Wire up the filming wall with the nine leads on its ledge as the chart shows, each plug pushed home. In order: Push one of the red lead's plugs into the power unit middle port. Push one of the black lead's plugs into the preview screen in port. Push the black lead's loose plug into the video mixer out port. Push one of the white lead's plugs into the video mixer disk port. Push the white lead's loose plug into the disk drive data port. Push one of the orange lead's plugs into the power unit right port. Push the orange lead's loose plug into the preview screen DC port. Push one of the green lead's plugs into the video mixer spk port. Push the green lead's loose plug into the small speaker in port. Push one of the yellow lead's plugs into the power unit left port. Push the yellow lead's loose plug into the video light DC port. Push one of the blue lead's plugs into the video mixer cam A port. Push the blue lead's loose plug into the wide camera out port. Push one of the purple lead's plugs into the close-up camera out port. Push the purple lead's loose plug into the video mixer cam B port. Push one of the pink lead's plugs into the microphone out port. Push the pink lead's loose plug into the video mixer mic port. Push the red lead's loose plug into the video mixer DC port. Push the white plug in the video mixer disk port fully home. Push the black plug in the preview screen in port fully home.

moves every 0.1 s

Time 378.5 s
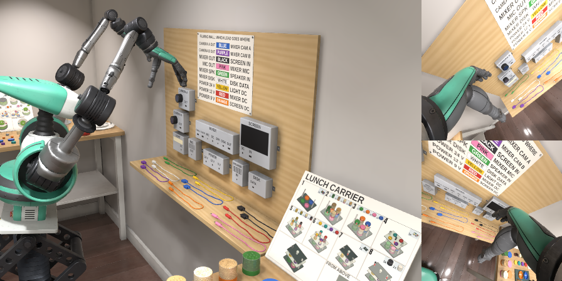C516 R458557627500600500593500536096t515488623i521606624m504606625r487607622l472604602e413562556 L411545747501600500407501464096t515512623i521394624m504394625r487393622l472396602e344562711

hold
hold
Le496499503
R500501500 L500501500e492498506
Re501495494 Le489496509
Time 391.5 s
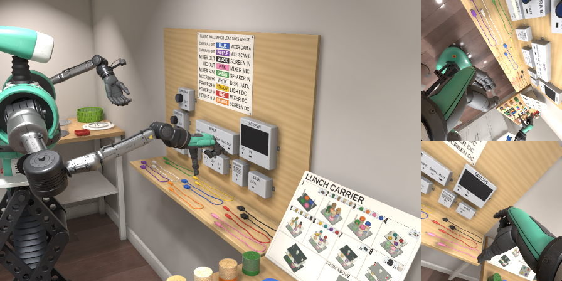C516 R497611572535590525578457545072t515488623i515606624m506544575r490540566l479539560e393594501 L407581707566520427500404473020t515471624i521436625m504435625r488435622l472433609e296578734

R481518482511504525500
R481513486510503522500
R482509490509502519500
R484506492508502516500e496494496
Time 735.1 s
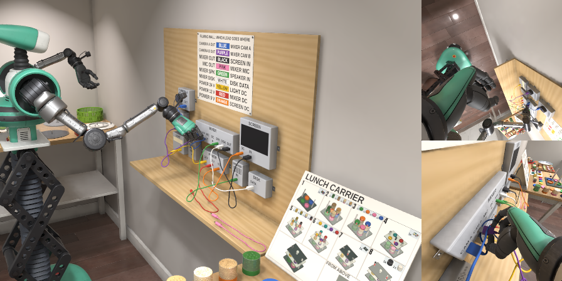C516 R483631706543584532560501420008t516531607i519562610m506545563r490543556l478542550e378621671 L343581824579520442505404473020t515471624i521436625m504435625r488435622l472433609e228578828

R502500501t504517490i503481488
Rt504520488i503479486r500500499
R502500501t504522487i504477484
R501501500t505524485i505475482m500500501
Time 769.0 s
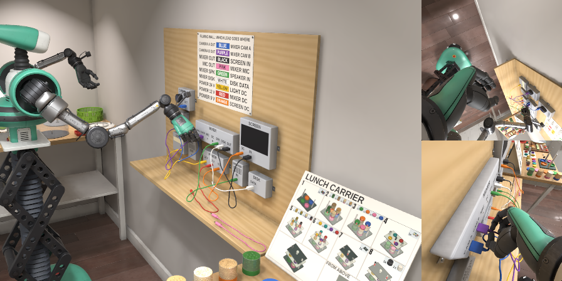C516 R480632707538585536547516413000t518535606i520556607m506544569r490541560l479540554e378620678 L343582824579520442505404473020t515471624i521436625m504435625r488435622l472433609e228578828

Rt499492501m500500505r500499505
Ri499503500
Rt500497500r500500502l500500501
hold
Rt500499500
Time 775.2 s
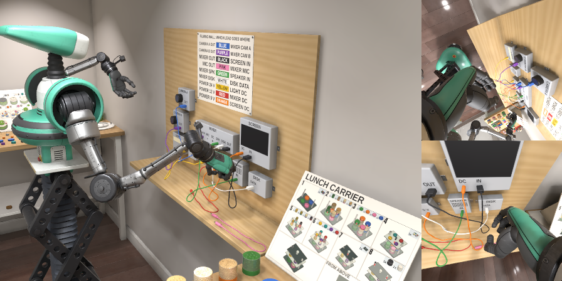C516 R505637611492585551600505508010t517530607i518564608m507544574r490540566l479539559e412636579 L405581756578520441505404473020t515471624i521436625m504435625r488435622l472433609e290578762

R495546485500483499500
R495546484500484499500
R495546485500484498500
R496544488500484498500
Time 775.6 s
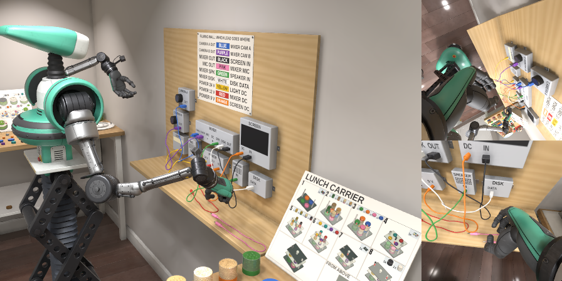C516 R503659604480585548594502535010t517530607i518564608m507544574r490540566l479539559e409636576 L405581756578520441505404473020t515471624i521436625m504435625r488435622l472433609e290578762

R498541491501485499500
R501537495500487499500
R503533498500488499500
R503529501500490499500
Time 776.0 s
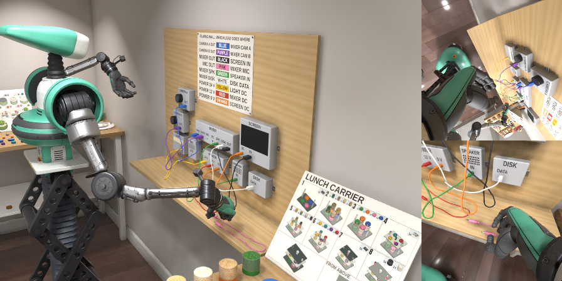C516 R503675602472585544585501553010t517530607i518564608m507544574r490540566l479539559e414633576 L405581756578520441505404473020t515471624i521436625m504435625r488435622l472433609e290578762

R503523501500492499500
R502514501500495499500
hold
hold
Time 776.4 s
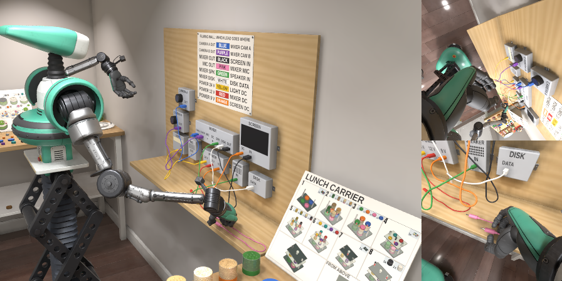C516 R503680602470585543582500558010t517530607i518564608m507544574r490540566l479539559e418632577 L405581756578520441505404473020t515471624i521436625m504435625r488435622l472433609e290578762

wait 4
R500500499
hold
hold
hold
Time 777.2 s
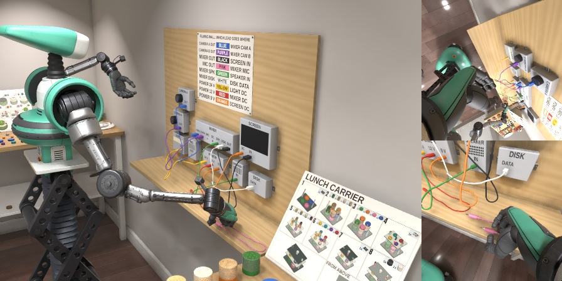C516 R503680602470585543582500558010t517530607i518564608m507544574r490540566l479539559e418632577 L405581756578520441505404473020t515471624i521436625m504435625r488435622l472433609e290578762

R504506503
R507513505
R506515504
R503512502
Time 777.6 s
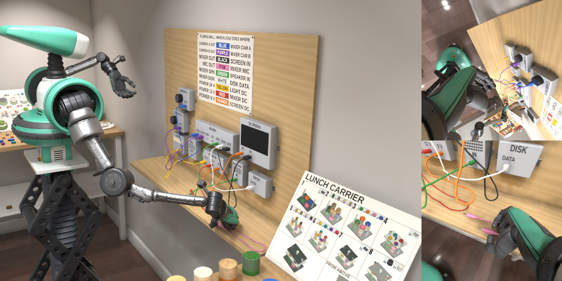C516 R505684603470585543582500558010t517530607i518564608m507544574r490540566l479539559e421631579 L405582756578520441505404473020t515471624i521436625m504435625r488435622l472433609e290578762

hold
R499502500
hold
hold
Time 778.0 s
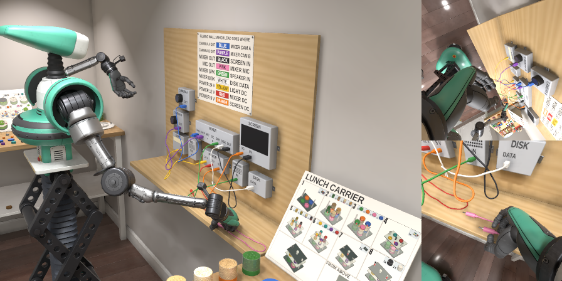C516 R505685603470585543582500558009t518530606i518565608m507544574r490540566l479539559e421631579 L404581756578520441505404473020t515471624i521436625m504435625r488435622l472433609e290578762

Ri500499500
hold
Rt500501500i500498500
R500502500t499504500i500495500
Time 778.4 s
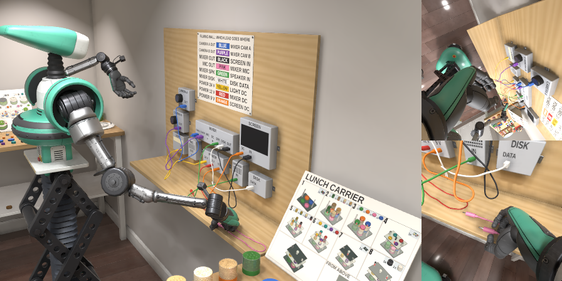C516 R505685603470585543582500558009t518530606i518564608m507544574r490540566l479539559e421631579 L405582756578520441505404473020t515471624i521436625m504435625r488435622l472433609e290578762

R500503500t500504500
Ri501495500
Rt500502500i501495500
Ri500495500
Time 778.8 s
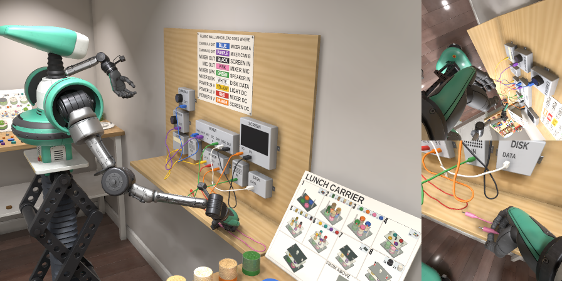C516 R506685604470585543582499558003t518534606i519559608m507544574r490540566l479539559e422630579 L404582756578520441505404473020t515471624i521436625m504435625r488435622l472433609e290578762

Ri500495500
Rt500506497i501493496m500500499r500500499l500500499
Rt501516491i503485490m500500497r500500497l500500498
Rt503523485i505478484l501500497
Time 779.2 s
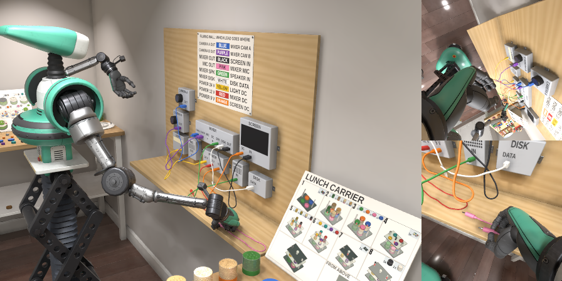C516 R506686604470585543582499558000t518535605i519557607m507544573r490540565l479539558e422630579 L404582756578520441505404473020t515471624i521436625m504435625r488435622l472433609e290578762

R498501500m500500497r500500497
R498493500m500500497r500500497l501501497
R499483500t503523485m500500497r500500497
R500473500t503522486i505479485m500500497r500500497l500500498
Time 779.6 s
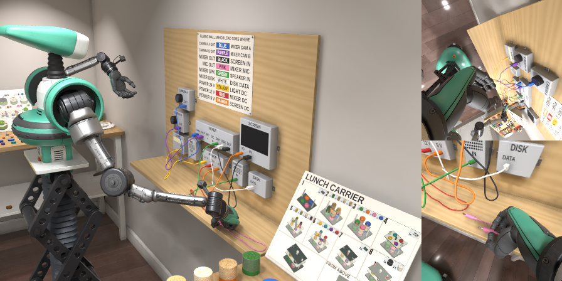C516 R505682604470585543582500558000t518536606i519557608m507544569r490540561l479540555e420631578 L405582756578520441505404473020t515471624i521436625m504435625r488435622l472433609e290578762

R499470500t502518489i504482488m500500497r500500497l500500498
R500479500t501513492i503486491m500500497l500500498
Rt501514492i503485491m500500497r500501497l500501498
R500499500m500500497l500501498
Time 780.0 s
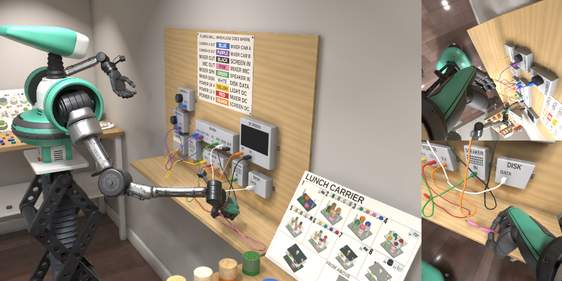C516 R505674604470585543582500558000t518536606i519556608m507544565r490540558l479540552e420631577 L404581756578520441505404473020t515471624i521436625m504435625r488435622l472433609e290578762

Rt501511494i502489493m500501498
Rr499501499l500501499
R500493498m500501499
R502478494502503501500r500502499
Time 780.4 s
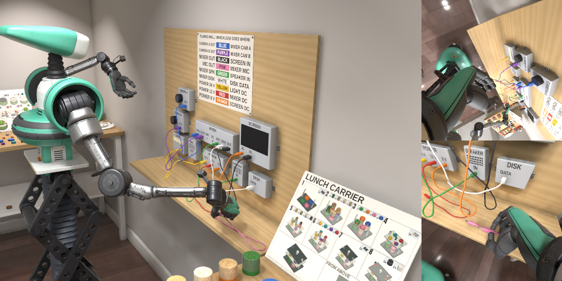C516 R505673603470585543582500558000t518536606i518556608m507545563r490541556l478541551e419631577 L405581756578520441505404473020t515471624i521436625m504435625r488435622l472433609e290578762

R503463490503505502500
R504453488504506503500
R504448487504507503500
R504447487505508503500r499501500
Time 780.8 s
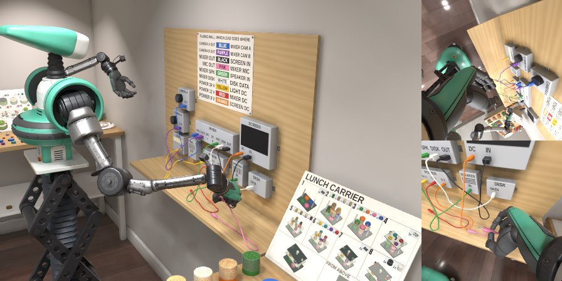C516 R507655599471582550587500550000t518536606i519556608m507545562r490543556l478541551e420628573 L405581756578520441505404473020t515471624i521436625m504435625r488435622l472433609e290578762

R504447487505508502500t501512493i502488492
R504447486505507502500t501515492i503486491e510490495
R504447486505507502500t501511494i500489493l500501500
R504446488506507502500i499489493
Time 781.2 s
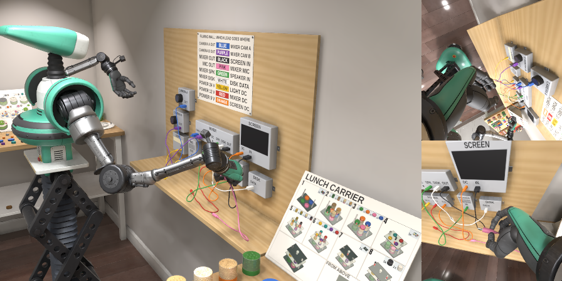C516 R509632593475577558592500540000t517536606i519556608m507545562r490543556l478542551e424624570 L405582756578520441505404473020t515471624i521436625m504435625r488435622l472433609e290578762

R503446489506507502500
R502446491506507503500
R501446493506507502500
R501445495506507502500t503512493
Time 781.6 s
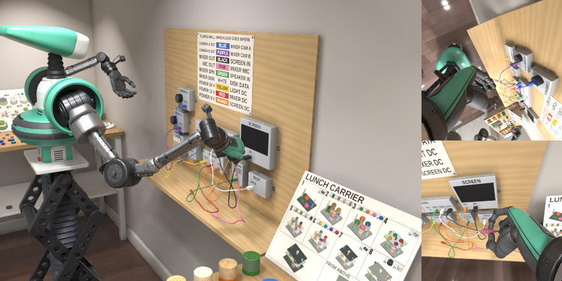C516 R511609590479571567595500530000t516535607i525555608m507545562r490543556l478542551e429618568 L405581756578520441505404473020t515471624i521436625m504435625r488435622l472433609e290578762

R500445497507507502500
R499446499507507502500
R498446499507507501500t505512493i496490494
R498446499508507501500
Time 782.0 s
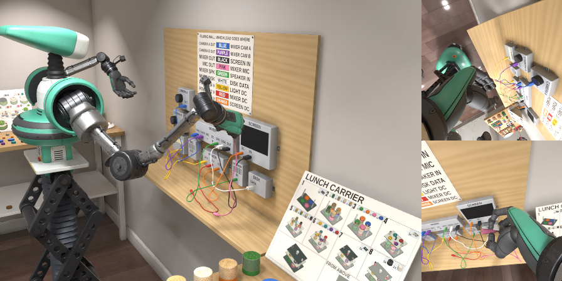C516 R511589589484565574598500521000t516535607i525555608m507545562r490543556l478542551e434610566 L405581756578520441505404473020t515471624i521436625m504435625r488435622l472433609e290578762

R497446500508507501500e508479492
R495447501507507501500e503478486
R492450502507506500500e502480488
R488454503507506500500t505514491i497488492
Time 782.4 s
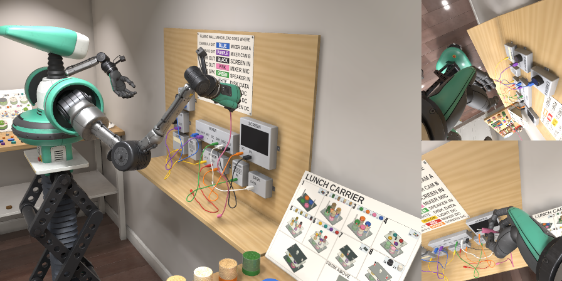C516 R509564590492556582600500510000t517535607i524555608m507545562r490543556l478542551e436601562 L405582756578520441505404473020t515471624i521436625m504435625r488435622l472433609e290578762

R485458505506506500500
R482463507505505500500i498488493
R480466507505504500500t503515491
R479467507505504500500t503518490i503485491
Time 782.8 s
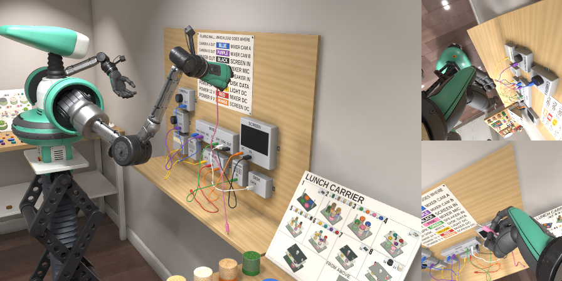C516 R503549592498550586600500503000t520536606i520556608m507545562r490543556l478542551e437597560 L405582756578520441505404473020t515471624i521436625m504435625r488435622l472433609e290578762

R480471506504503500500t502515492i501486491
R484477506503502500500t502512494i501488493
R489484504502501500500t501514492i503487492
R495493502501501500500t501511494i502490494
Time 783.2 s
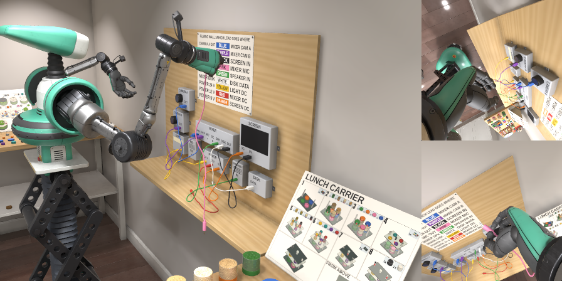C516 R495537595502546589600500498000t521536606i518556609m507545562r490543556l478542551e438593559 L405581756578520441505404473020t515471624i521436625m504435625r488435622l472433609e290578762

hold
hold
Rt500511494
hold
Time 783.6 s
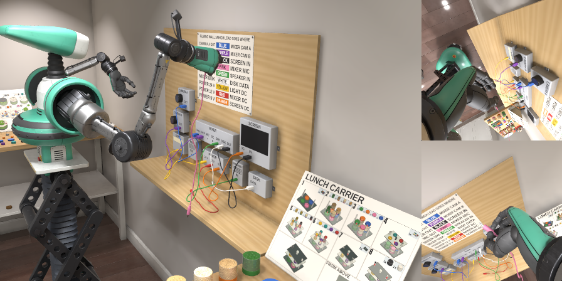C516 R495537595502545589600500497000t521536606i518556609m507545562r490543556l478542551e438593559 L405581756578520441505404473020t515471624i521436625m504435625r488435622l472433609e290578762

hold
hold
hold
hold
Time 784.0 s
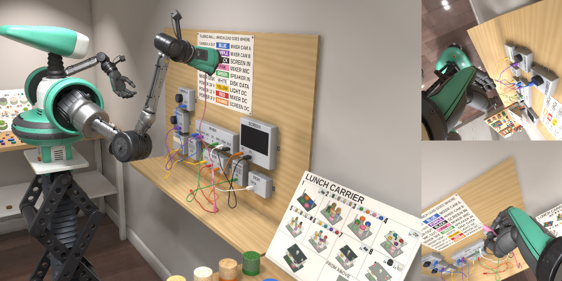C516 R495537595502545589600500497000t521536606i518556609m507545562r490543556l478542551e438593559 L405581756578520441505404473020t515471624i521436625m504435625r488435622l472433609e290578762

hold
hold
hold
B500503500
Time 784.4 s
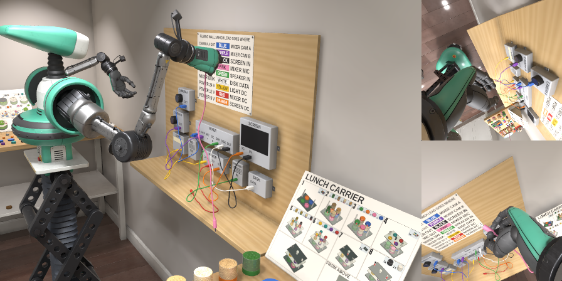C516 R495537595502545589600500497000t521536606i518556609m507545562r490543556l478542551e438593559 L405581756578520441505404473020t515471624i521436625m504435625r488435622l472433609e290578762

B499510500
B497519500
B496528500
B496535500
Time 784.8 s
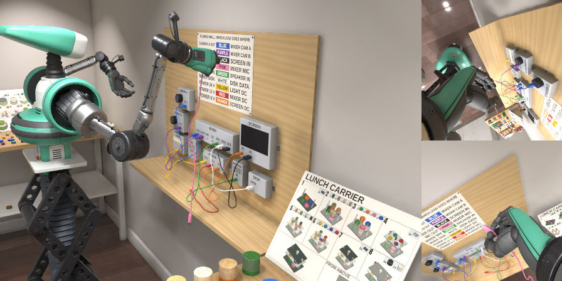C516 R492537599502545589600500497000t521536606i518556609m507545562r490543556l478542551e433593565 L401581761578521441505404473020t515471624i521436625m504435625r488435622l472433609e286578768

B495541500
B495545499
Rt499511494i502489493 B494549499
B494551500
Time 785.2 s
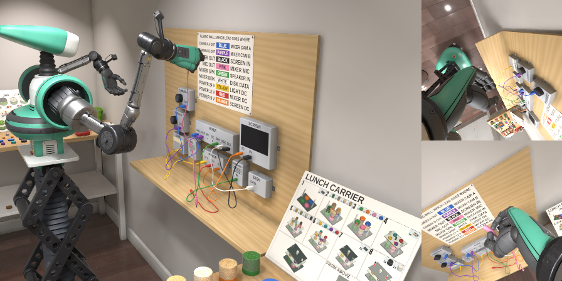C516 R481536613502545589600500497000t521536606i518556609m507545562r490543556l478542551e421593579 L390581775578520441505404473020t515471624i521436625m504435625r488435622l472433609e274578783

B493553500
B494552500
B494550500
B495546500
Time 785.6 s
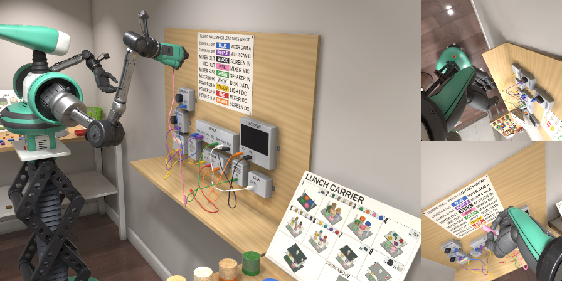C516 R467536631502545589600500497000t519536606i518556608m507545562r490543556l478542551e408593597 L376581792578520441505404473020t515471624i521436625m504435625r488435622l472433609e261578800

B495541499
B496534500
B496527500
B497520500
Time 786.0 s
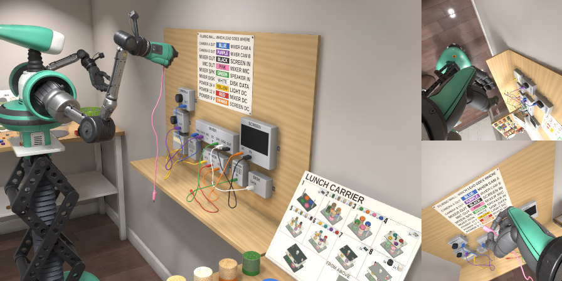C516 R456536645503546589600500497000t519536606i518556609m507545562r490543556l478542551e398593608 L365582806578520441505404474020t515471624i521436625m504435625r488435622l472433609e251578811

B499512500
hold
hold
hold
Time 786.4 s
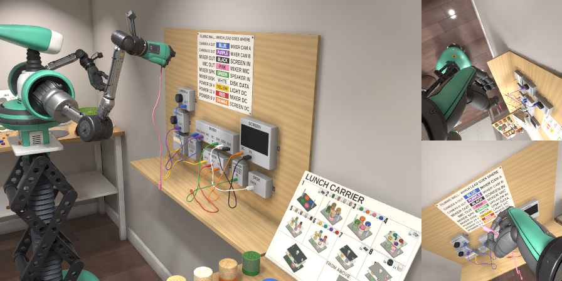C516 R454536647503546589600500497000t519536606i518556609m507545562r490543556l478542551e397593611 L363582809578520441505404474020t515471624i521436625m504435625r488435622l472433609e249578814

hold
hold
hold
hold
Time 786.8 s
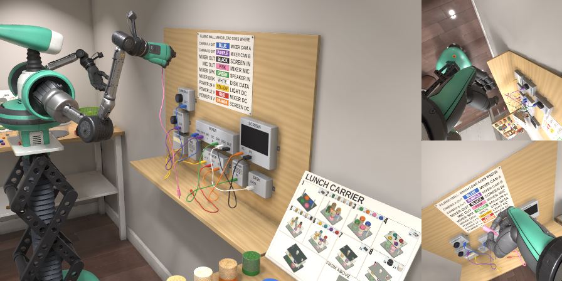C516 R454536647502545589600500497000t519536606i519556609m507545562r490543556l478542551e397593611 L364581808578520441505404473020t515471624i521436625m504435625r488435622l472433609e249578814

hold
R501500499
hold
hold
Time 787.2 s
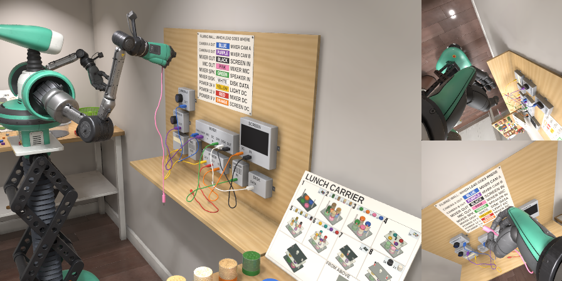C516 R454537646502545589600500497000t519536606i519556609m507545562r490543556l478542551e397593611 L364581808578520441505404473020t515471624i521436625m504435625r488435622l472433609e249578814

hold
hold
R500500500
hold
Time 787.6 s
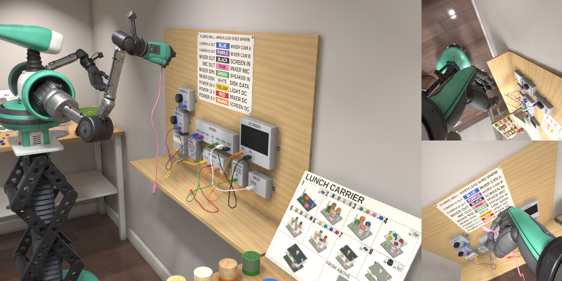C516 R454536647502545589600500497000t519536606i519556609m507545562r490543556l478542551e397593611 L364582808578520441505404473020t515471624i521436625m504435625r488435622l472433609e249578814

hold
hold
hold
hold
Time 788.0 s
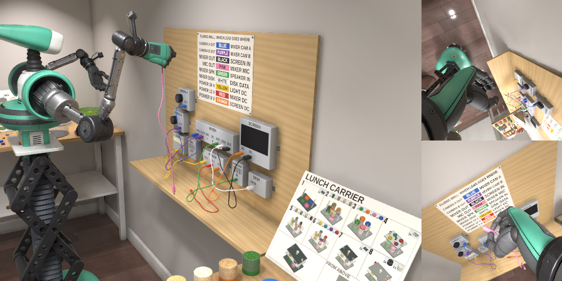C516 R454537647502545589600500497000t519536606i519556609m507545562r490543556l478542551e397593611 L364581808578520441505404473020t515471624i521436625m504435625r488435622l472433609e249578814

hold
hold
hold
hold
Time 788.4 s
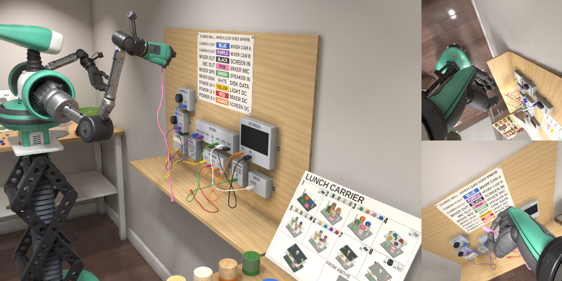C516 R454537647502545589600500497000t519536606i519556609m507545562r490543556l478542551e397593611 L364581808578520441505404473020t515471624i521436625m504435625r488435622l472433609e249578814

hold
hold
hold
hold
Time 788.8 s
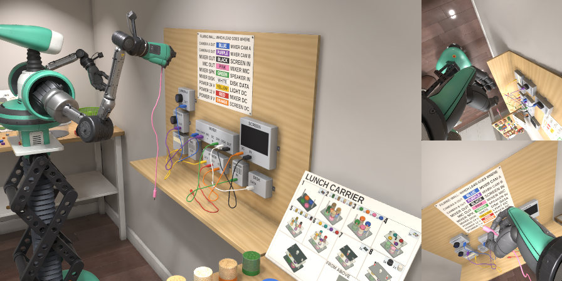C516 R454537647502545589600500497000t519536606i519556608m507545562r490543556l478542551e397593611 L364581808578520441505404473020t515471624i521436625m504435625r488435622l472433609e249578814

hold
hold
hold
hold
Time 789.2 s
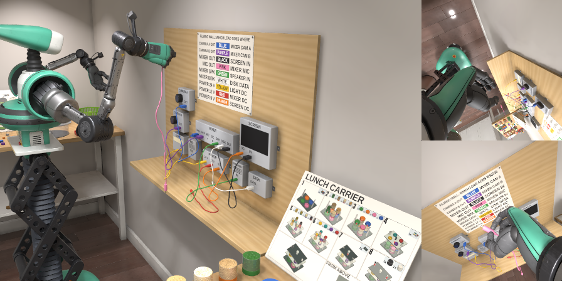C516 R454537647502545589600500497000t519536606i519556608m507545562r490543556l478542551e397593611 L364581808578520441505404473020t515471624i521436625m504435625r488435622l472433609e249578814

hold
hold
Rt500510494
hold
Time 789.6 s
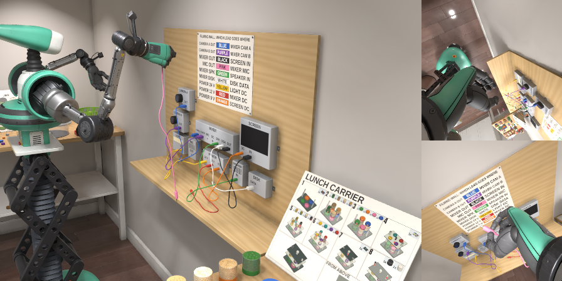C516 R454537647502545589600500497000t519536606i519556608m507545562r490543556l478542551e397593611 L364581808578520441505404473020t515471624i521436625m504435625r488435622l472433609e249578814

hold
hold
hold
hold
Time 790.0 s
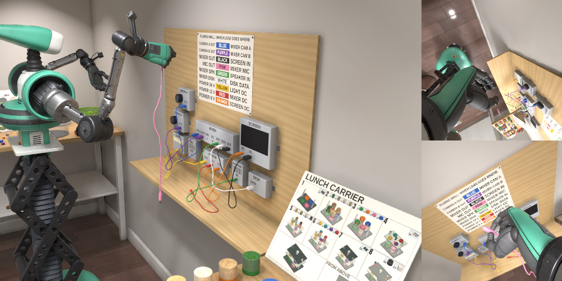C516 R454537647502545589600500497000t519536606i519556608m507545562r490543556l478542551e397593611 L364581808578520441505404473020t515471624i521436625m504435625r488435622l472433609e249578814

hold
hold
hold
hold
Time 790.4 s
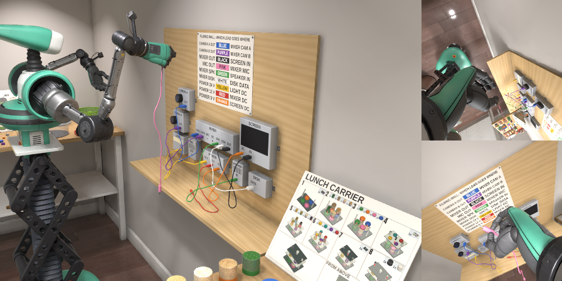C516 R454537647502545589600500497000t519536606i519556608m507545562r490543556l478542551e397593611 L364581808578520441505404473020t515471624i521436625m504435625r488435622l472433609e249578814

hold
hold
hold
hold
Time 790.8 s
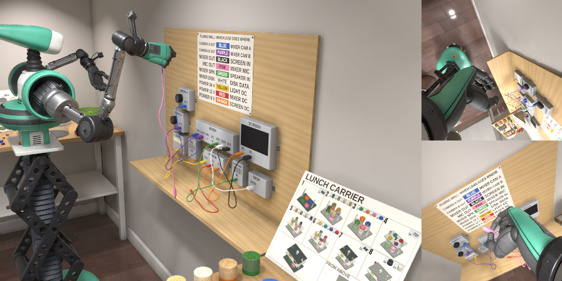C516 R454537647502545589600500497000t518536606i519556608m507545562r490543556l478542551e397593611 L364581808578520441505404473020t515471624i521436625m504435625r488435622l472433609e249578814

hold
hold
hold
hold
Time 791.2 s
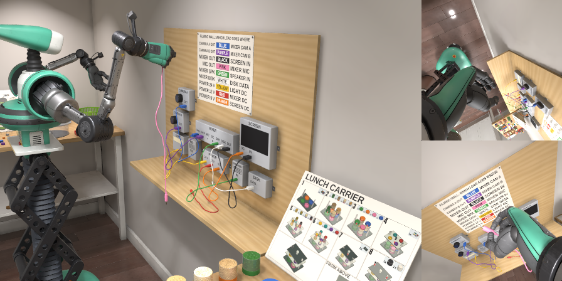C516 R454537647502545589600500497000t518536606i519556608m507545562r490543556l478542551e397593611 L364581808578520441505404473020t515471624i521436625m504435625r488435622l472433609e249578814

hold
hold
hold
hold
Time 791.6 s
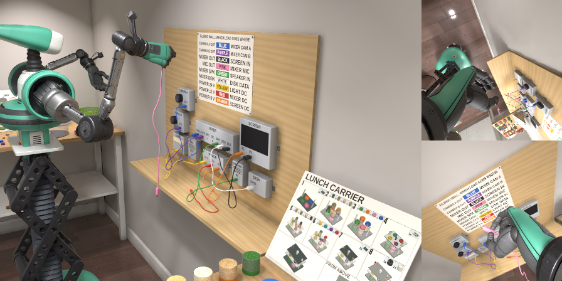C516 R454537647502545589600500497000t518536606i519556608m507545562r490543556l478542551e397593611 L364581808578520441505404473020t515471624i521436625m504435625r488435622l472433609e249578814

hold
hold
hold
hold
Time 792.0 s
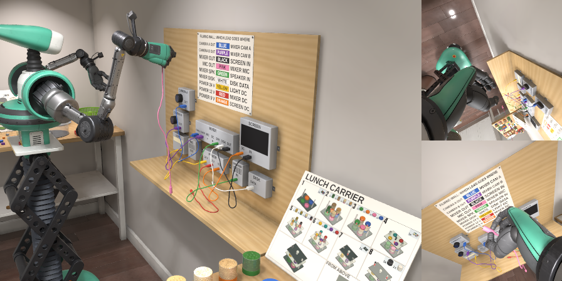C516 R454537647502545589600500497000t518536606i519556608m507545562r490543556l478542551e397593611 L364581808578520441505404473020t515471624i521436625m504435625r488435622l472433609e249578814

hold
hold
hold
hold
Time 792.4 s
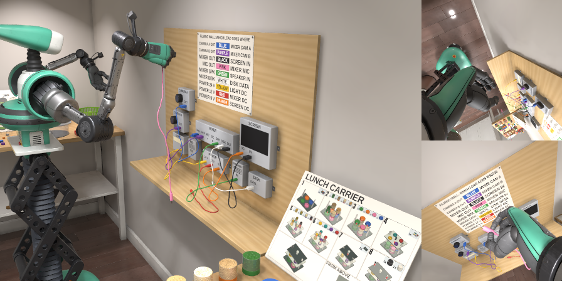C516 R454537647502545589600500497000t518536606i519556608m507545562r490543556l478542551e397593611 L364581808578520441505404473020t515471624i521436625m504435625r488435622l472433609e249578814

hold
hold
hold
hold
